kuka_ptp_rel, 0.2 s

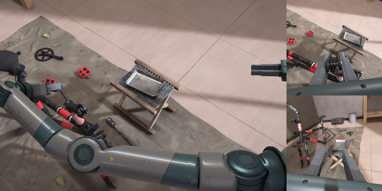R joints 25 23 -13 101 -94 66 -28, 649 -87 586, 33 91 -26, 85 -41 -33, 45. L joints 66 78 -45 37 114 -85 -49, 557 815 694, 62 -36 -70, -21 -93 29, 28. Torso joints 343. Camera -166 537 1596, 58 -7 -81, -11 -99 1

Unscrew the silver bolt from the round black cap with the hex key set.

L: PTP_REL {A1 -0.51, A2 0.17, A3 0.04, A4 0.34, A5 0.39, A6 0.29, A7 0.03}
L: GRIP(0.0)
